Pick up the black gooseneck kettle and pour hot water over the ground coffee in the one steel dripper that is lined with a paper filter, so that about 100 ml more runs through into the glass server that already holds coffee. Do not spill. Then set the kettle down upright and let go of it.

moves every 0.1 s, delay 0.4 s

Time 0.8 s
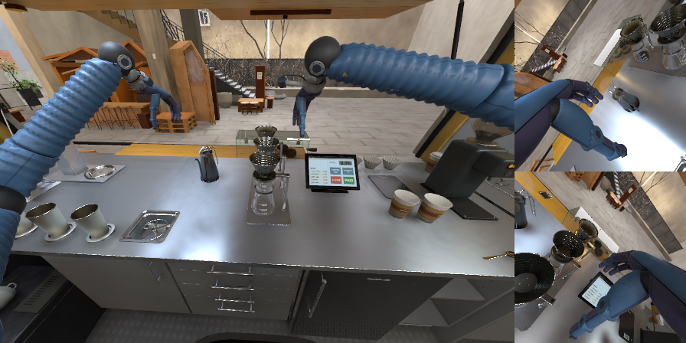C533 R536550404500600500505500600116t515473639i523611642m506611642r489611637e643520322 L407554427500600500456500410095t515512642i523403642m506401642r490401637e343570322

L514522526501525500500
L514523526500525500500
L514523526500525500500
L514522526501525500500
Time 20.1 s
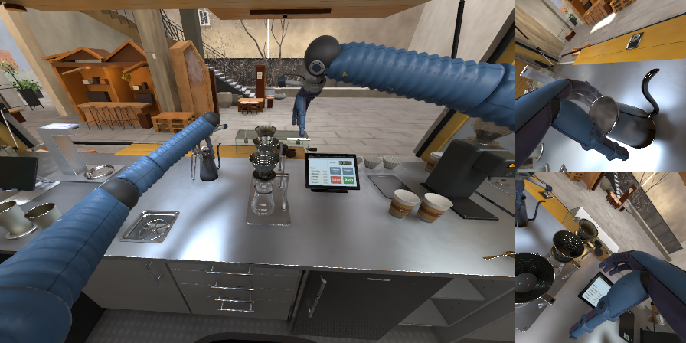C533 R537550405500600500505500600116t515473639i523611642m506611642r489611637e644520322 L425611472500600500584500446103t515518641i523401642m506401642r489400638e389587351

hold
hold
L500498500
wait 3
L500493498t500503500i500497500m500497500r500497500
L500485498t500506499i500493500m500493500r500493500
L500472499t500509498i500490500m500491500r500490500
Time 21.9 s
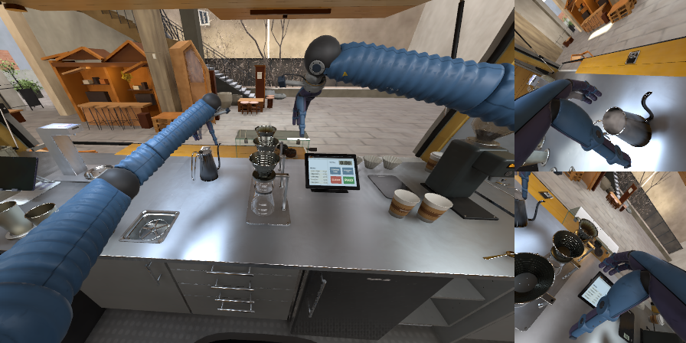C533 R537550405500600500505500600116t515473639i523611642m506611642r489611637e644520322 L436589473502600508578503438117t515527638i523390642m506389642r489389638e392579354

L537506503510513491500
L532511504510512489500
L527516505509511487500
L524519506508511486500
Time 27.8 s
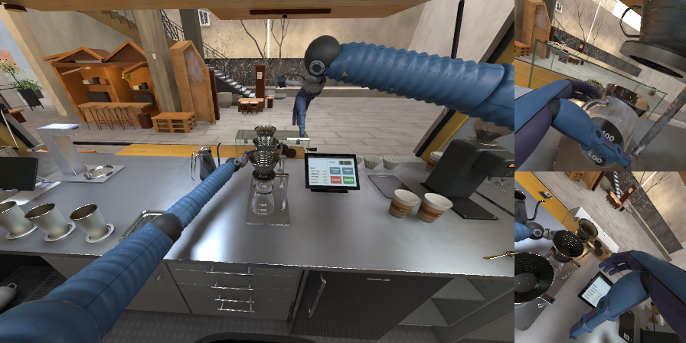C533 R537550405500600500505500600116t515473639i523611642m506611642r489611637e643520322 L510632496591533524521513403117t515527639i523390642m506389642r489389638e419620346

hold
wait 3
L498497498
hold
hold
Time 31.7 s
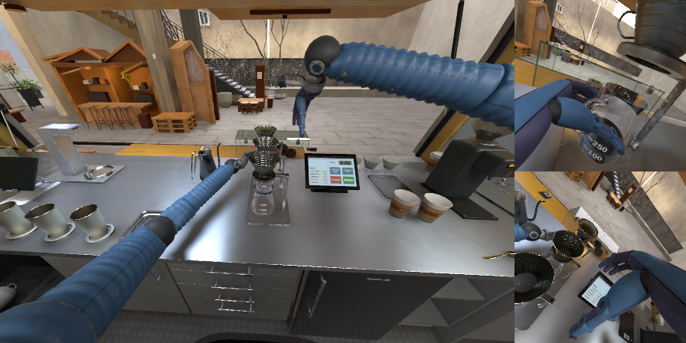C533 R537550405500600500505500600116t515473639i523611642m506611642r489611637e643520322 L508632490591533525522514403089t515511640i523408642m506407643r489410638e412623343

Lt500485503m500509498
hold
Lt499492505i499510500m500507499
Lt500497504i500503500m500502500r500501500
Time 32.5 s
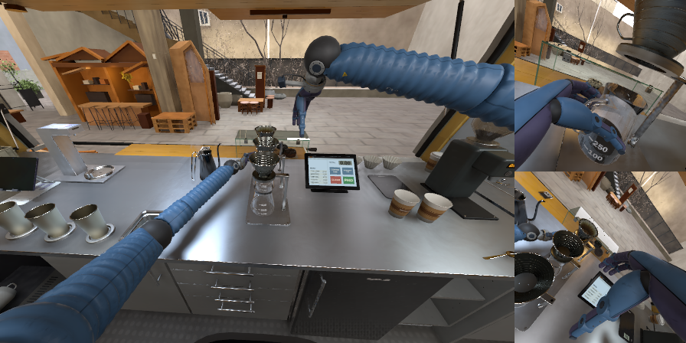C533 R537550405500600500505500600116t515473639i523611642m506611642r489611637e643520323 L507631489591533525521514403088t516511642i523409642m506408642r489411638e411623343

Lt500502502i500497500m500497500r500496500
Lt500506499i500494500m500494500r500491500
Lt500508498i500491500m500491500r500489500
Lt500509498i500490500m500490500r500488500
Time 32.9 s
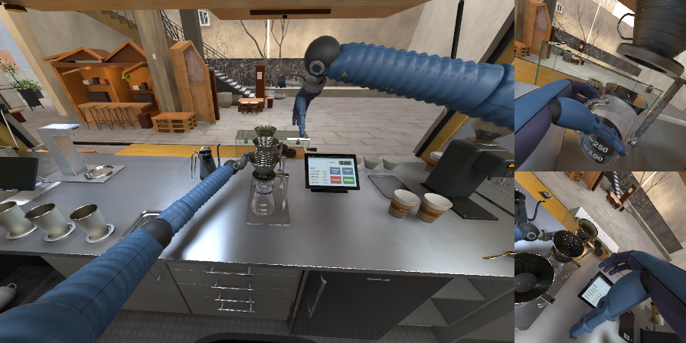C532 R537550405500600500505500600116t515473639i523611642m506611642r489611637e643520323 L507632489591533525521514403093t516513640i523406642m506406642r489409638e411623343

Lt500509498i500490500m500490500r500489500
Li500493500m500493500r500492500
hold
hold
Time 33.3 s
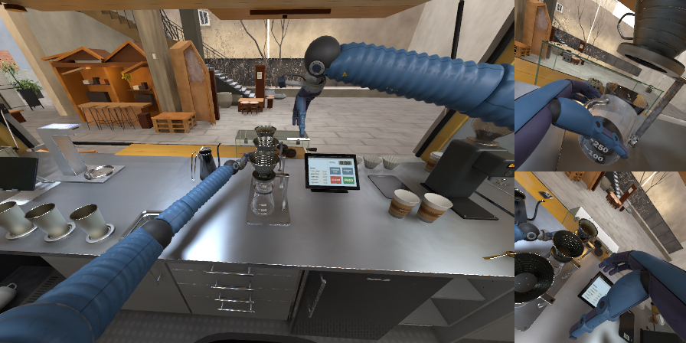C533 R537550405500600500505500600116t515473639i523611642m506611642r489611637e643520323 L507632489591533525521513403107t516519642i523398642m506398642r489398638e411623342

hold
hold
L496496497
L490496495
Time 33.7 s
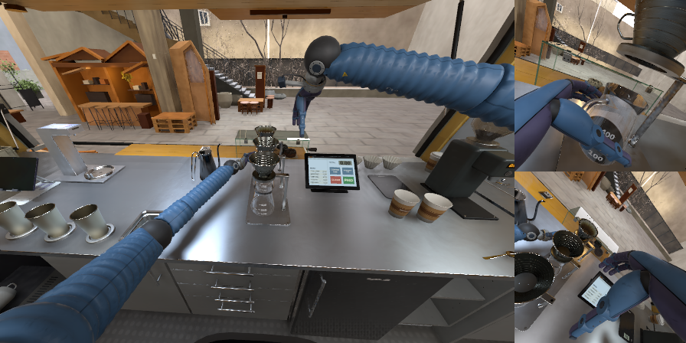C532 R537550405500600500505500600116t515473639i523611642m506611642r489611637e643520323 L507632489591533525521514403117t516527639i523389642m506389642r489389638e411623343

L482495493
L476492492
L472483491500500499500
L471473491501501497500
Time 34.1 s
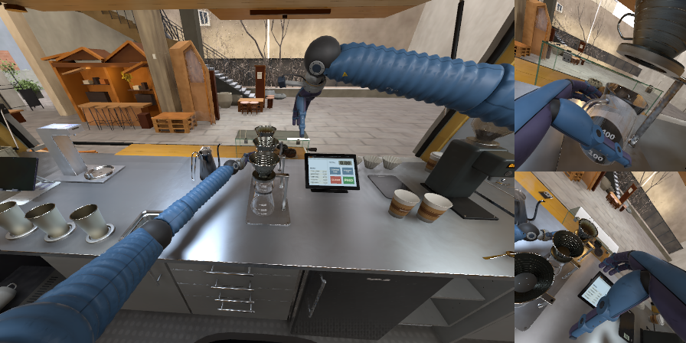C533 R537550405500600500505500600116t515473639i523611642m506611642r489611637e643520323 L506631489591533525521513403117t516527639i523389642m506389642r489388638e409624342

L478461493502501495500e481492498
L485451495502501494500
L486446496502501494500
L482448497501501494500
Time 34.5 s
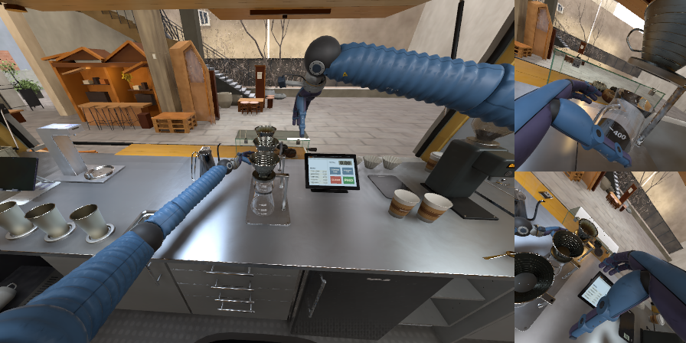C533 R537550405500600500505500600116t515473639i523611642m506611642r489611637e643520322 L496627486592532525522513403117t516527639i523389642m506389642r489388638e399624339

L473452499497500496500
L464458501494501498500
L455465502491501500500
L452471503490501501500e479472504
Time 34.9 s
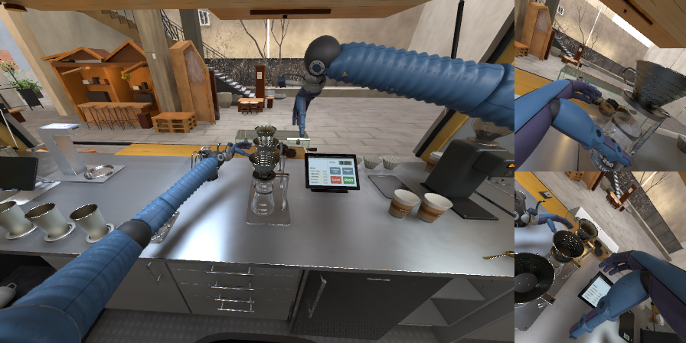C533 R537550405500600500505500600116t515473639i523611642m506611642r489611637e644520323 L489607485594523525522514403117t516527639i523389642m506389642r489388638e393619339

L450476504489501502500e480470504
L449480504487501503500
L448483505486501504500
L447484505487501505500
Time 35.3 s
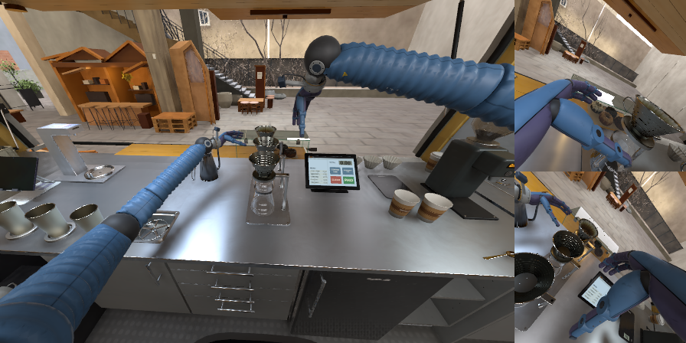C533 R537550405500600500505500600116t515473639i523611642m506611642r489611637e644520323 L473591486595523521521504402117t516527639i523389642m506389642r489388638e382609340

L447487505487501505500
L447489505487501505500
L447492505488501504500
L447495504489501504500e505468511
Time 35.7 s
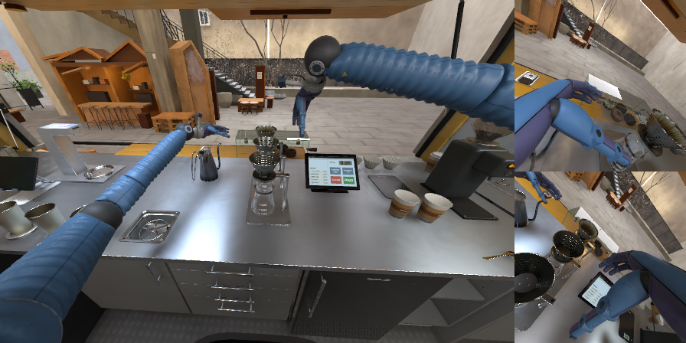C533 R536550404500600500505500600116t515473639i523611642m506611642r489611637e643520322 L449584487594531515520486403117t516527639i523389642m506389642r489388638e374597340

L448502503491502503500e508470511
L448508501495502501500
L453519499500503499500
L459529496504503497500
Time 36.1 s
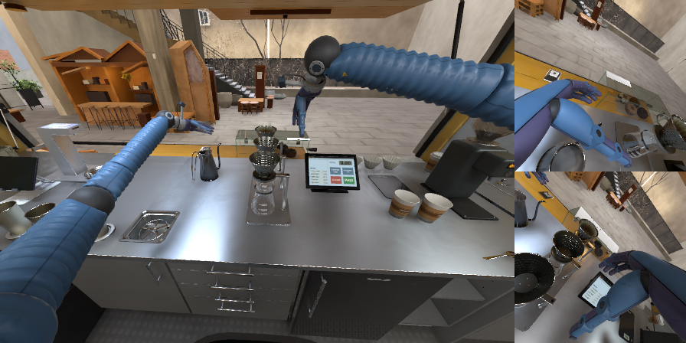C533 R536550404500600500505500600116t515473639i523611642m506611642r489611637e643520322 L426581489592538507520469407117t516527639i523389642m506389642r489388638e373584343

L472538493510503494500
L482543491514503492500
L489544491516503491500
L493542491517503491500
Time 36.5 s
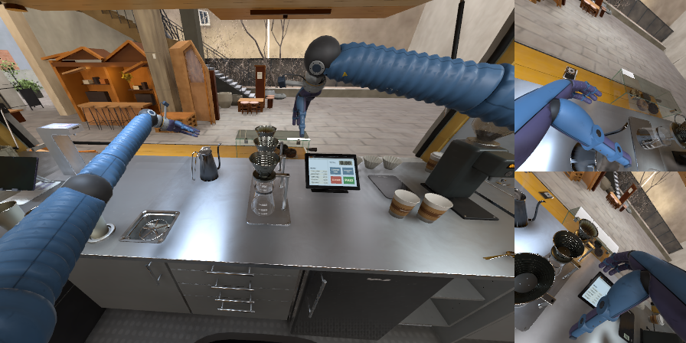C533 R536550404500600500505500600116t515473639i523611642m506611642r489611637e643520322 L404588489593538501516464408117t516527639i523389642m506389642r489388638e374580345

L495538491515502492500
L497532492512502493500
L498522493509502494500
L500512495506501496500
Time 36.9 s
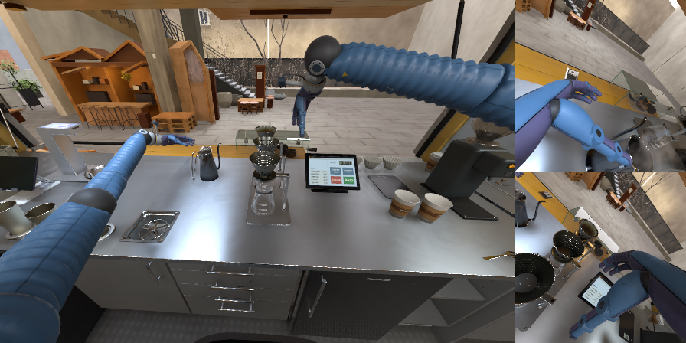C533 R536550404500600500505500600116t515473639i523611642m506611642r489611637e643520322 L396606486596526503508483402117t516527639i523389642m506389642r489388638e376596341

L501504496
hold
hold
hold
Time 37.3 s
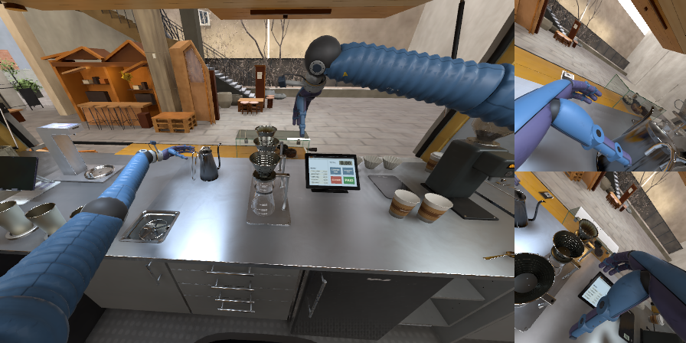C533 R536550404500600500505500600116t515473639i523611642m506611642r489611637e643520322 L394619484599516504504499400117t516527639i523389642m506389642r489388638e382599343

hold
L506498495500501500500
L511500493500502500500
L520504491500503500500
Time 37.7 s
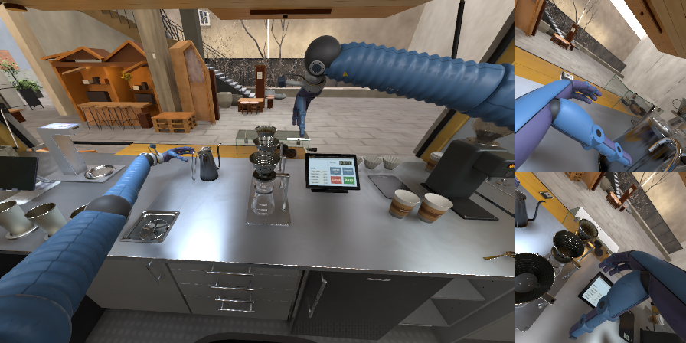C533 R536550404500600500505500600116t515473639i523611642m506611642r489611637e643520322 L394620484599516504504500400117t516527639i523389642m506389642r489388638e382598344

L527507490500504500500
L533507488500505500500e505515496
L536503487500505500500
L533501487500505500500
L531501486500505500500
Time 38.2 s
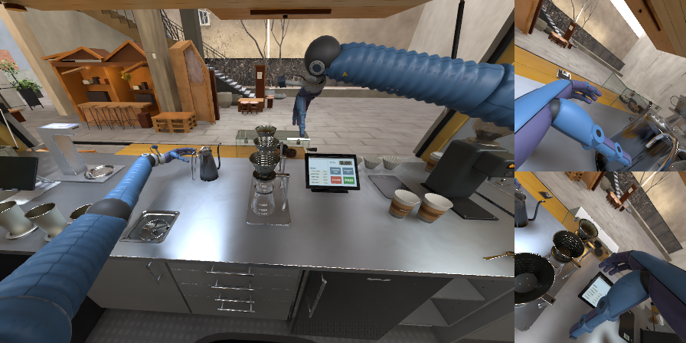C533 R536550404500600500505500600116t515473639i523611642m506611642r489611637e643520322 L399622482599516501501500400117t516527639i523389642m506389642r489388638e383605341

L527500486500505500500
L523499487500505500500
L520499488500505500500
L518498488501504500500
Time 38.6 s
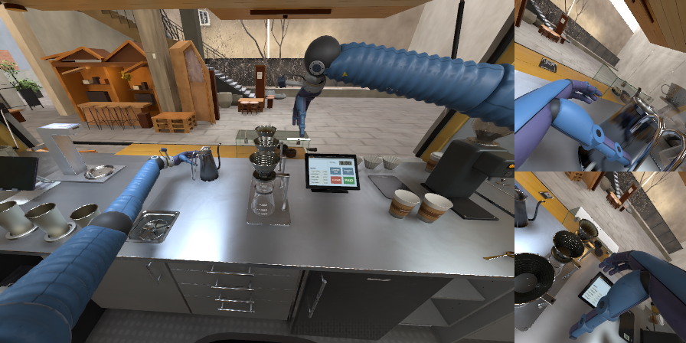C533 R536550404500600500505500600116t515473639i523611642m506611642r489611637e643520322 L413624478598516493493500400117t516527639i523389642m506389642r489388638e382613336

L515498488501504499500
L511498490500503499500
L508497493500502500500
L505498495
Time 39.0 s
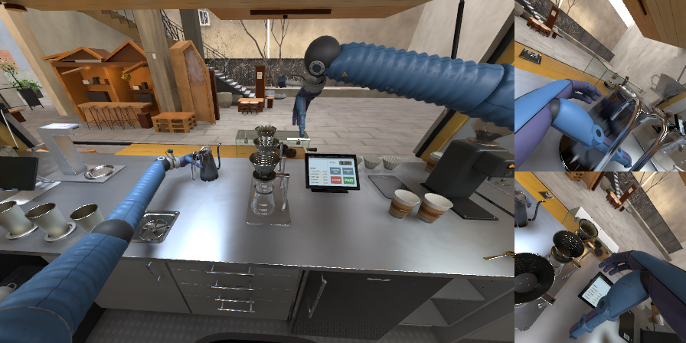C533 R536550404500600500505500600116t515473639i523611642m506611642r489611637e643520322 L423625472598516486486500401117t516527639i523389642m506389642r489388638e382618334

L503498497
hold
hold
hold
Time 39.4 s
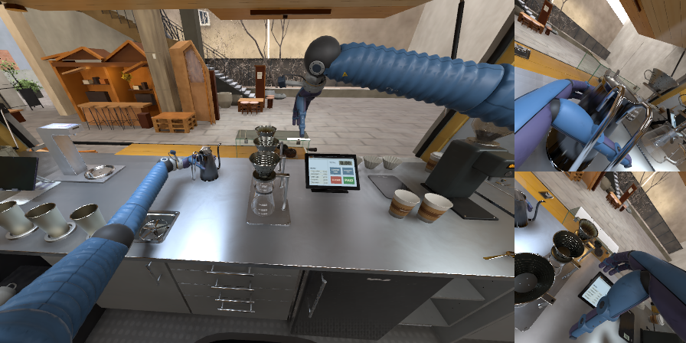C533 R536550404500600500505500600116t515473639i523611642m506611642r489611637e643520322 L427625469597516483482500402117t516527639i523389642m506389642r489388638e382620333

hold
L503498499
hold
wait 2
Lt499497501i500504500m500503500r500503500
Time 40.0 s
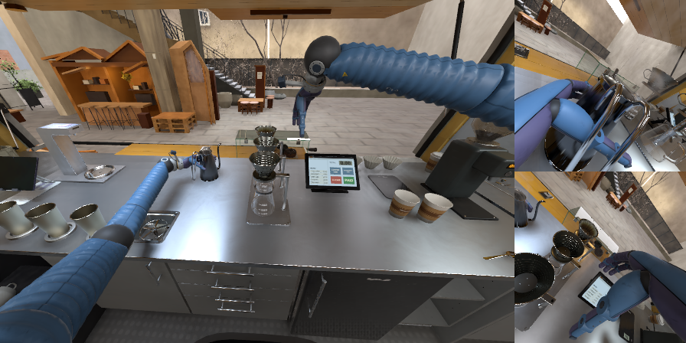C533 R536550404500600500505500600116t515473639i523611642m506611642r489611637e643520322 L428625469597516483482500402117t516527639i523389642m506389642r489388638e382620333

Lt499494502i500507500m500507500r500507500
Lt499491502i500509500m500510500r500510500
Lt500490501i500510500m500511500r500510500
Lt500491503i500510500m500510500r500510500
Lt500492502i500511500m500510500r500510500
Lt500489500i500510500m500510500r500499500
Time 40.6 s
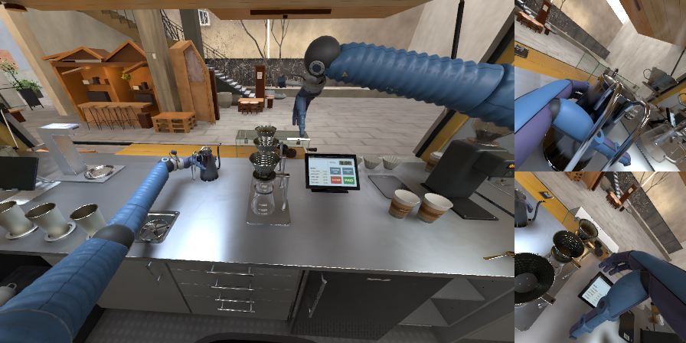C533 R536550404500600500505500600116t515473639i523611642m506611642r489611637e643520322 L428625469597516483482500402113t515522640i523395642m506394642r489394638e383620333

Lt500488500i500511500m500511500
Lt500497499i500510500m500499500
Lt500497500i500511500
Lt500497499i500500499m500501500
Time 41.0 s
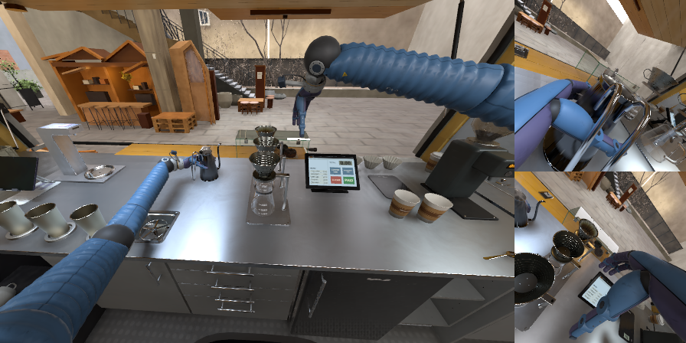C533 R536550404500600500505500600116t515473639i523611642m506611642r489611637e643520322 L428625469597516482482500402088t515510643i523408642m506407642r489403638e383620333

Lt502483505i499509499m500507499r500501500
Lt503470506i498519497m500513498
Lt503462503i498526496m500517497r500505500
Li498525496m500516497r500507500
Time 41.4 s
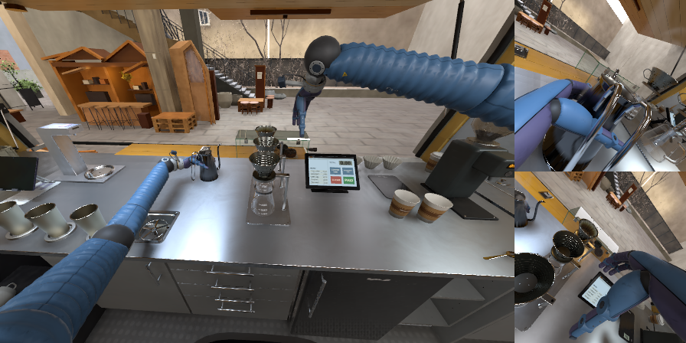C533 R536550404500600500505500600116t515473639i523611642m506611642r489611637e643520322 L428625469597516483482500402091t514515640i524411643m506406643r489399638e382621332

Lt501481499i498523496m500516497
Lt501476499m499515498
Lt503463504i498524497m499515498r500501500
hold
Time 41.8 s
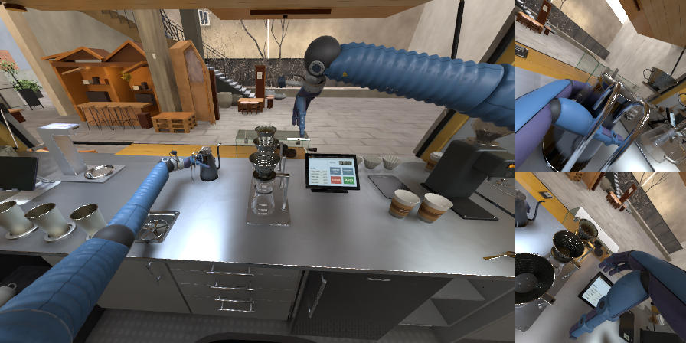C533 R536550404500600500505500600116t515473639i523611642m506611642r489611637e643520322 L428625469597516482482500402066t516494646i523416642m506410642r489402638e383620333

L501496499
L501492499t503467501i498528496m500518497e500493505
L501484498t502481499i498526496m500517497r500505500e497491505
L502473497
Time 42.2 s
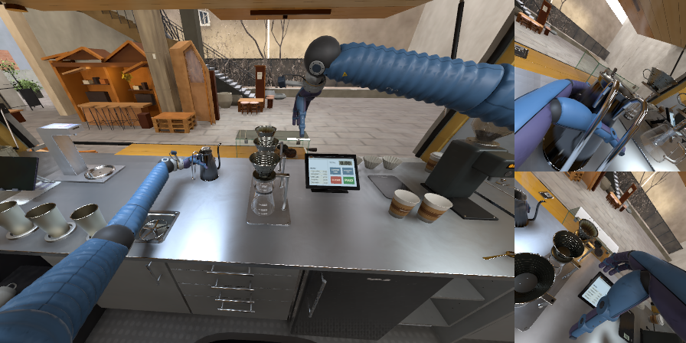C533 R536550404500600500505500600116t515473639i523611642m506611642r489611637e643520322 L428625469597516483482501402088t514510641i523410642m506406643r489398637e383621333

L509464494498501502500t505478499i499521497m500512497r500505500
L519459490496501505500t506464503i499522498m500511498r500503500
L529457487495501506500i499524497r500502500
L535458484494502507500
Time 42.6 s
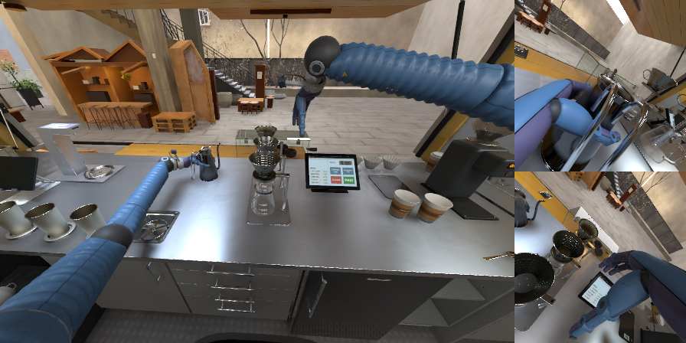C533 R536550404500600500505500600116t515473639i523611642m506611642r489611637e643520322 L428622469597515482482500402076t513505645i522415642m506412643r489402637e380619332

L536460483494502508500m500515497e491483505
L536462484493502508500e493479507
L536463484493502508500e496478509
L537461483493502508500e501477512
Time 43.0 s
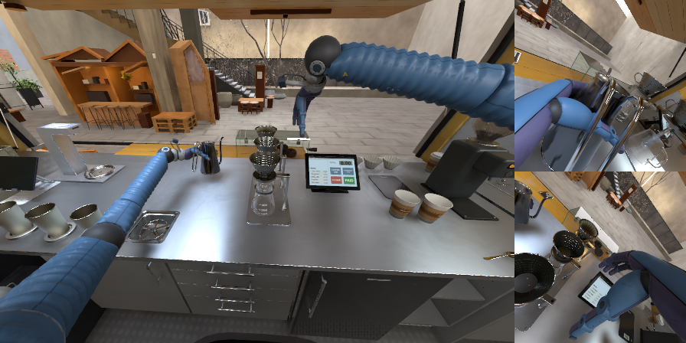C533 R536550404500600500505500600116t515473639i523611642m506611642r489611637e644520322 L437607465596520480481492402085t515507642i522408641m506407643r489399637e375615331

L537462483493502508500e503476513
L537461483494502508500e505473515
L537462484494502508500e508473516
L536462485493501508500e512472518
